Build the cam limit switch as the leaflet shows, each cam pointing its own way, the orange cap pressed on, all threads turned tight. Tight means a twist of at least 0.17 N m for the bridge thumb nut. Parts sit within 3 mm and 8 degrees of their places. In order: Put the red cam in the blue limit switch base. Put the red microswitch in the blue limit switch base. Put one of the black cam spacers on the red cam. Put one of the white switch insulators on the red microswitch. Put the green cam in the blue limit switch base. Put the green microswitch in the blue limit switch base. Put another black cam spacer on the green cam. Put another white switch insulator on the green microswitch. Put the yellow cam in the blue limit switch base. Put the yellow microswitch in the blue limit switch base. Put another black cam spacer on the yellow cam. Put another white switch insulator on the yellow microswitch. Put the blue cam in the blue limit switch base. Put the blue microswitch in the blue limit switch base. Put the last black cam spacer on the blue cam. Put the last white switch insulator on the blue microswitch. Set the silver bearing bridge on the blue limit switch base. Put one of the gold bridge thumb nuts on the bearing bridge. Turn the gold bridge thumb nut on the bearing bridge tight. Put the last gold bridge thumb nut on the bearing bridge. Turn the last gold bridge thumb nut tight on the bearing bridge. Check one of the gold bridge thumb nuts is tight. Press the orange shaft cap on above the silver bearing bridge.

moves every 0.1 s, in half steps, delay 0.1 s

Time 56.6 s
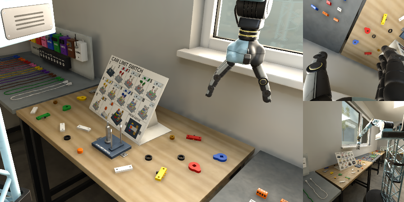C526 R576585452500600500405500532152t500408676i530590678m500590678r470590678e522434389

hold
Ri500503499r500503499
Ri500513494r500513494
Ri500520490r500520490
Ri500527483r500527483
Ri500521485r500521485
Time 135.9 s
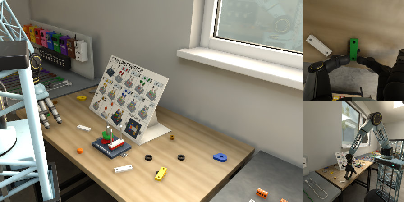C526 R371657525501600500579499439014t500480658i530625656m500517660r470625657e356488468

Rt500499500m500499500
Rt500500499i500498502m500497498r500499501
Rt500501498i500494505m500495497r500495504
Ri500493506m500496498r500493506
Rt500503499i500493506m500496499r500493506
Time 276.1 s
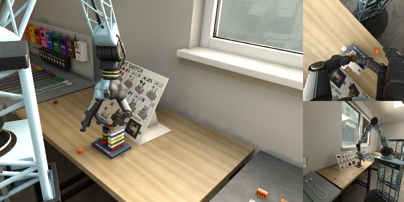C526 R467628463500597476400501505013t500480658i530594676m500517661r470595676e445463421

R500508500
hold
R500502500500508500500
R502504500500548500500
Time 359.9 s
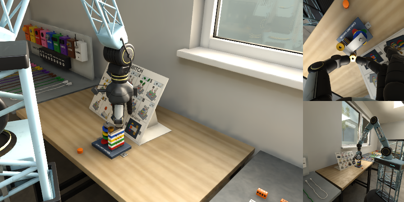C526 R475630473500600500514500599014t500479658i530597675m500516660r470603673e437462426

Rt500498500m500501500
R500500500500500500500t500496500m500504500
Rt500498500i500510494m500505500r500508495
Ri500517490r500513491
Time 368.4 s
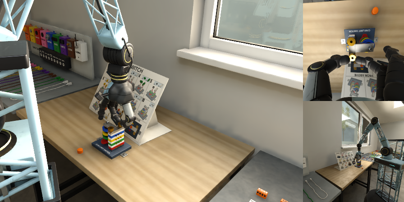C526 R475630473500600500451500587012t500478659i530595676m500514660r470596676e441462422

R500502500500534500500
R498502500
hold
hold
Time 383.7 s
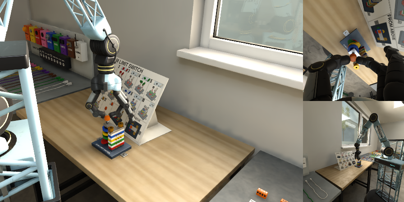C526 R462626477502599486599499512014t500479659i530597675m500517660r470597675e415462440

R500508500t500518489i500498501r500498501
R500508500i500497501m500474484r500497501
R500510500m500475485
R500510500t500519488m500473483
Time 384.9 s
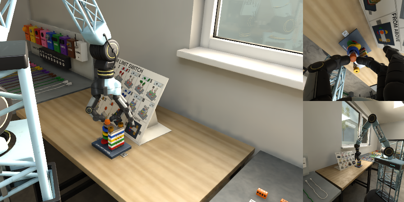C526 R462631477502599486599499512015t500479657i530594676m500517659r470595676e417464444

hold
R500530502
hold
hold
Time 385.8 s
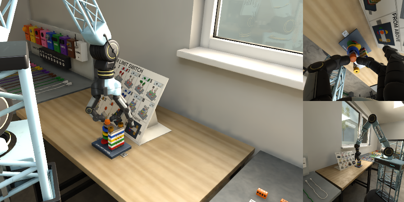C526 R462631477502599486599499511014t500479658i530592678m500517660r470592677e417464443

R500494502t500506497i500502499m500491496
R500494502t500505497m500493496r500501499
R500492500i500503499m500493496r500502499
Rt500504497i500504498m500494497r500505498
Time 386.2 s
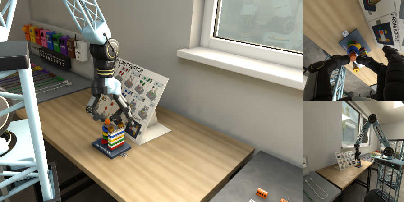C526 R462630477502599486599499512014t500479659i530594677m500516661r470593677e417463442

Ri500506497r500507497
Ri500507497m500495497r500507496
Rt500502500i500522487m500502501r500521487
Ri500521487r500518489
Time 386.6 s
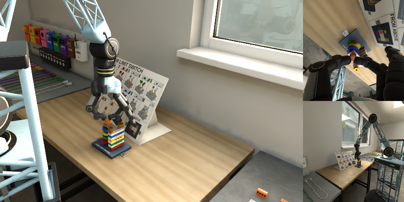C526 R462629477503599486599499512006t500482657i530602673m500511658r470601673e417463442

Ri500519486r500516489
Ri500509492r500511491
hold
Ri500503497
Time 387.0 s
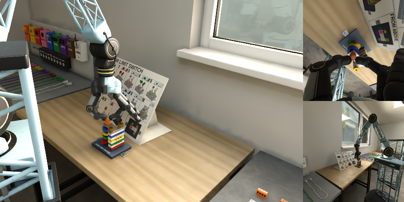C526 R462629477503599486599499512009t500482658i530622659m500515660r470622659e417463442

Rt500497500i500503497m500504500
R500498500t500493500i500503497m500507500
Rt500490500i500503497m500510500
R500496500t500488501i500503497m500511500
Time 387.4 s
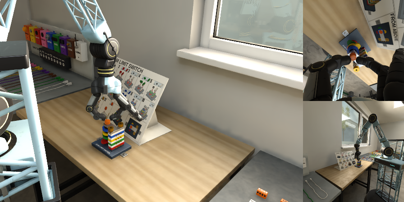C526 R462629477502599486599499512018t500479658i530620661m500519660r470625657e417463442

R500494500t500488500i500503497m500511500
R500486500t500488502m500512502
R498474500t500488508i500503497m500512508
R498458500i500503497m500509509
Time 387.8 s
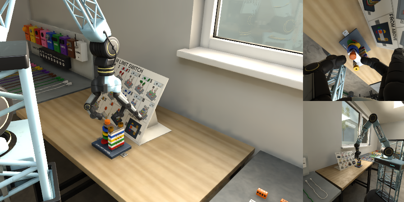C526 R462627477503599486599499512045t500465659i530618663m500533661r470625657e416462439

R494440494502500500500i500503497m500505506
R487424485506500500500
R477416475508500502500
R470414466510500502500
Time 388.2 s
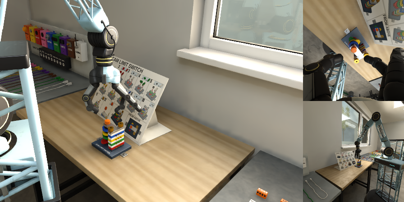C526 R460614475502599489599499512059t500458667i530616665m500541669r470625657e410455424

R468420466512500503500
R468426464512500503500t500499500
R471436469510500502500i500506495
R479452477508500502500
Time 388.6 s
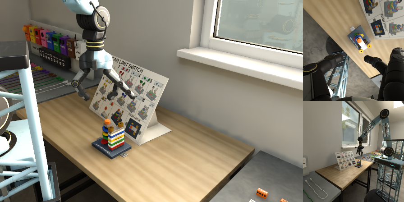C526 R454598468501600497599499512060t500457667i530616665m500541669r470625657e404450399

R487470487i500505496
R494488494i500505496
Ri500505496
Ri500505496
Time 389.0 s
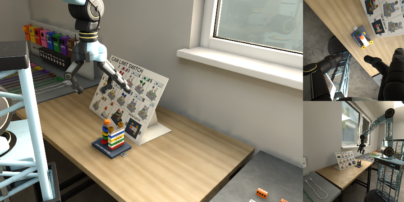C526 R452593466500600500599500512061t500457667i530621661m500541669r470625657e402449392

hold
hold
Ri500502498
hold
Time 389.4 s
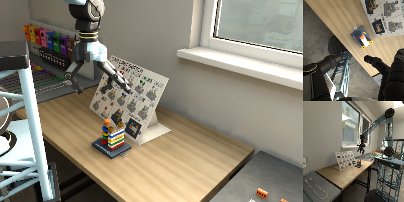C526 R452593466500600500599500511061t500457667i530623659m500541669r470625657e403449392

hold
hold
hold
hold
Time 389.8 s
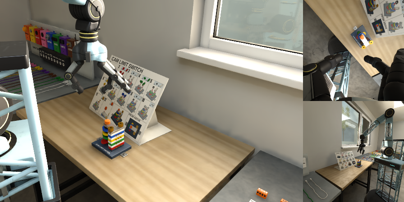C526 R452593466500600500599500511061t500457667i530623659m500541669r470625657e403449392

done
